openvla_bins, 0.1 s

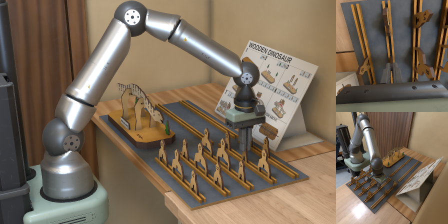R 231 103 1682, 3 94 35, -91 17 -38, 5. Base. Camera 750, -3 -94 -34

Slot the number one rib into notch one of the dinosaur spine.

128 128 128 128 128 128 0 128 128 128
